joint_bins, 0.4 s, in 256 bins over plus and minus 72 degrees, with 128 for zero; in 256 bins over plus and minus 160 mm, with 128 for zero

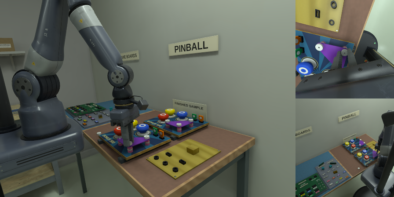R joints 45 33 119 0 28 15, 275 -218 51, 0 0 -100, -87 -50 0, 19. Torso joints 495. Base. Camera 12 -725 312, 56 80 -21, 80 -59 -9

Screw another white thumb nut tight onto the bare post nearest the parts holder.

128 128 128 128 128 213 0 128 128 128 128
